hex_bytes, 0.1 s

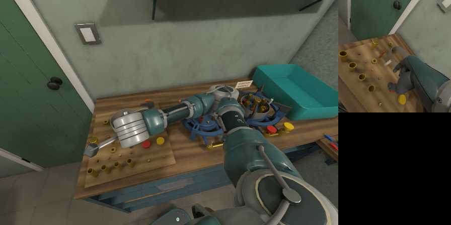R -163 456 254, 0 100 0, -57 0 82, 21, tips 15 22 124, 15 72 125, 6 43 75, -10 40 66, -21 39 59. Base. Head -28 48. Camera 583, 0 75 67, 100 0 0

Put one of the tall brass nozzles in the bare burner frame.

9588138337FC7FF7EEC94800800800800800800800800800800800800800800800800800800800800
